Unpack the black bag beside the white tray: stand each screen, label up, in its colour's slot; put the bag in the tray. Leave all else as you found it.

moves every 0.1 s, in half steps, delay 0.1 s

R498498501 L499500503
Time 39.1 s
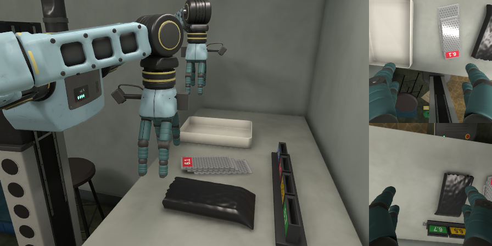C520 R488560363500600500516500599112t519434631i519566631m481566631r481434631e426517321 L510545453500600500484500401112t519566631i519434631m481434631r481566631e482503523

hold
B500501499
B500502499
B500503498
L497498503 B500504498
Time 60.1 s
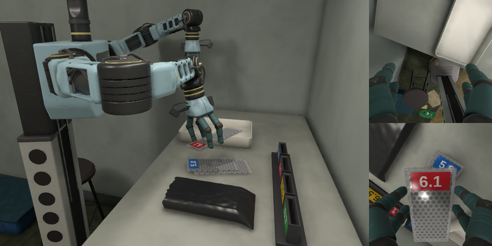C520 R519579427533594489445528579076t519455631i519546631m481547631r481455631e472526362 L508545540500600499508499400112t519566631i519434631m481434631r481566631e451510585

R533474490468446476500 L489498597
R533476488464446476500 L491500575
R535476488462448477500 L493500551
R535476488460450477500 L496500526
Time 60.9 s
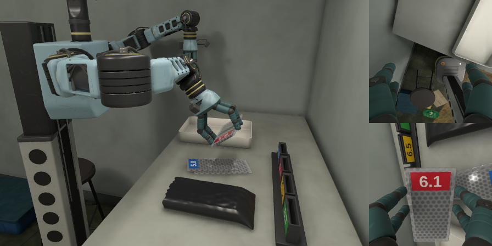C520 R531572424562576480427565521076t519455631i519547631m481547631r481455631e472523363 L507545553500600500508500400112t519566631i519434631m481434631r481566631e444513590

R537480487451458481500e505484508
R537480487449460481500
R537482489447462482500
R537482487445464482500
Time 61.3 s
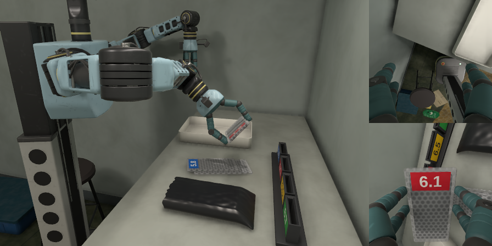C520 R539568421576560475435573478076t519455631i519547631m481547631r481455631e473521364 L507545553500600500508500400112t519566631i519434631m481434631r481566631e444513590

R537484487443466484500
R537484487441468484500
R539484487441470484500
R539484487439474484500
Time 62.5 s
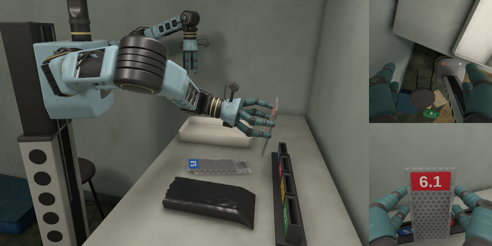C520 R560561415595511470468516407076t519455631i519547631m481547631r481455631e479519371 L507545553500600500508500400112t519566631i519434631m481434631r481566631e444513590

R543490485463496492500
R535492488478498496500
R527494490488500497500
hold
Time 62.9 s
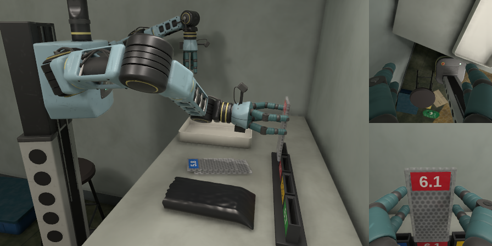C520 R567559413595502470470501405076t519455631i519547631m481547631r481455631e481518373 L507545553500600500508500400112t519566631i519434631m481434631r481566631e444513590

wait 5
L498498498
R498500498
L496498498
hold
R498498498
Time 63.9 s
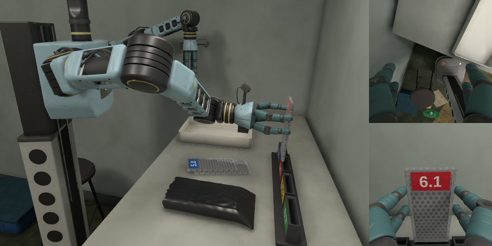C520 R568559413595502470470501405076t519455631i519547631m481547631r481455631e481518374 L507545553500600500508500400112t519566631i519434631m481434631r481566631e444513590

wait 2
R502502498
R506506498
R512514497500500498500
R514518497
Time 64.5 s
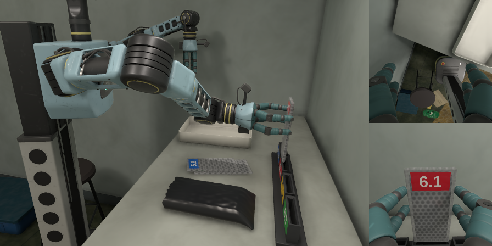C520 R569560412595502470470501405076t519455631i519547631m481547631r481455631e481519374 L507545553500600500508500400112t519566631i519434631m481434631r481566631e444513590

R510524497
R504526498e506522506
R498532498e504534500
R498536498
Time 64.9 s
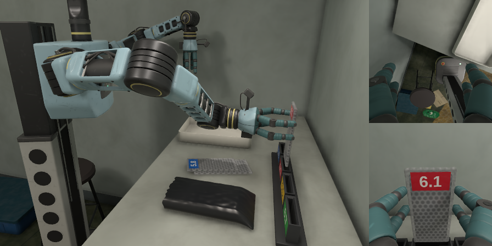C520 R571565412595501470470501405076t519455631i519547631m481547631r481455631e483522375 L507545553500600500508500400112t519566631i519434631m481434631r481566631e444513590

R498544498
R498550498500498500500
R498546500
R496538500
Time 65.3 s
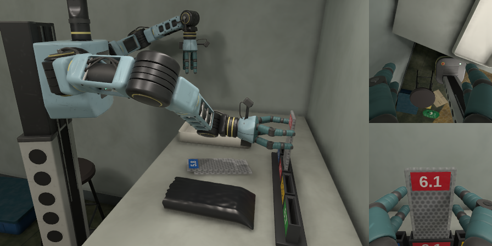C520 R571572412595501470470501405076t519455631i519547631m481547631r481455631e484527376 L507545553500600500508500400112t519566631i519434631m481434631r481566631e444513590

R496522498
R498510498
hold
R498500500
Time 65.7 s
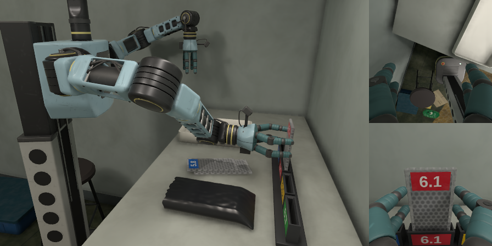C520 R571576412596501470470501404076t519455631i519547631m481547631r481455631e484529377 L507545553500600500508500400112t519566631i519434631m481434631r481566631e444513590

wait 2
Rt500503500i500495500m500496500r500504500
Rt500501500i500499500m500500501r500501500
Rt500498500i500502500m500502500r500498500
Rt500496500i500504500m500504500r500496500
Rt500493500i500505500m500505500r500494500
Rt500495500i500504500m500504500
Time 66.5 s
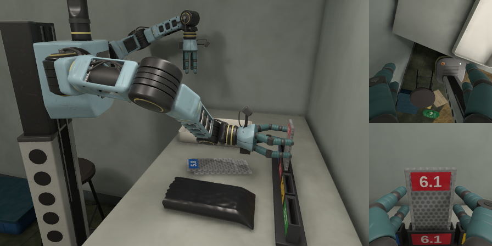C520 R571576412596501470470501404082t519452631i519550631m481550632r481452631e484529377 L507545553500600500508500400112t519566631i519434631m481434631r481566631e444513590

Rt500498500i500501500m500501499r500497500
Rr500499500
hold
hold
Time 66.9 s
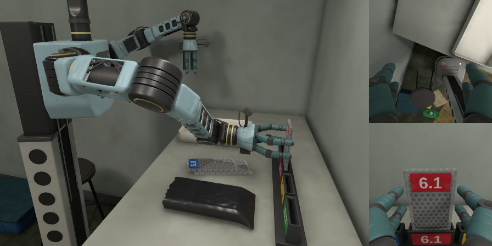C520 R571576412596501470470501404088t519448631i519552631m481552631r481448631e484529377 L507545553500600500508500400112t519566631i519434631m481434631r481566631e444513590

hold
hold
hold
hold
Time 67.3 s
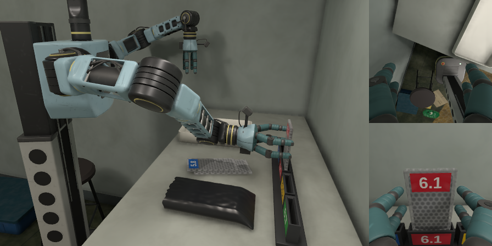C520 R571576412596501470470501404087t519448631i519552631m481552631r481448631e484529377 L507545553500600500508500400112t519566631i519434631m481434631r481566631e444513590

hold
hold
hold
hold
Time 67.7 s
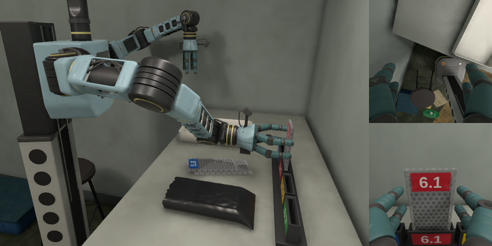C520 R571576412596501470470501404087t519448631i519552631m481552631r481448631e484529377 L507545553500600500508500400112t519566631i519434631m481434631r481566631e444513590

hold
R492498501
R482500503
R468500508506500502500
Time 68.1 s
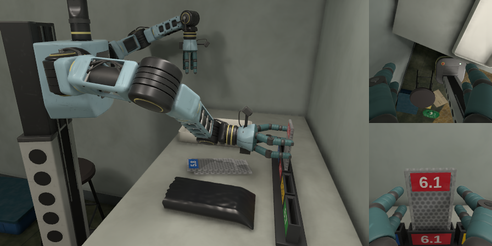C520 R570576412596501470470501404087t519448631i519552631m481552631r481448631e484529377 L507545553500600500508500400112t519566631i519434631m481434631r481566631e444513590

R457500511514502503500
R449498514530504506500
R447498514543504507500
R451500513555506510500
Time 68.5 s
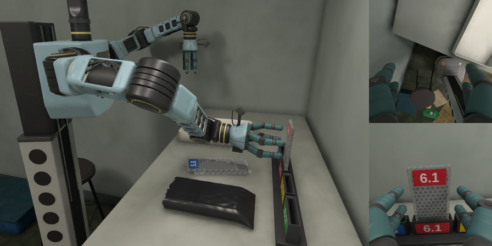C520 R563576414595506470469510405087t519448631i519552631m481552631r481448631e482529374 L507545553500600500508500400112t519566631i519434631m481434631r481566631e444513590

R455500513561508512500
R459498513565512514500
R459498511567514513500
R461498511565518514500
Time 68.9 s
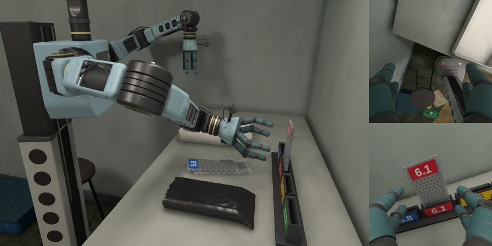C520 R556576417593523470463539416087t519448631i519552631m481552631r481448631e478530369 L507545553500600500508500400112t519566631i519434631m481434631r481566631e444513590

R461500511565520514500
R461500511563524516500e489498487
R461500511563526516500
R461500511561528516500
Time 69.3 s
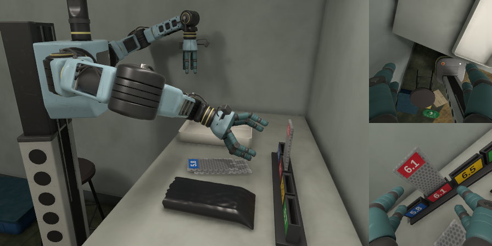C520 R549577418586542472450563441087t519448631i519552631m481552631r481448631e476530366 L507545553500600500508500400112t519566631i519434631m481434631r481566631e444513590

R461500511559530516500
R461502511559534516500
R461502511557536518500
R461502511555538518500
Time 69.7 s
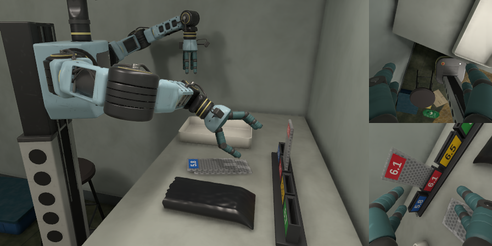C520 R543578420577559475436573475087t519448631i519552631m481552631r481448631e474530364 L507545553500600500508500400112t519566631i519434631m481434631r481566631e444513590

R462502509553540518500
R462502509551542519500
R463504511550544521500
R463506511546546521500
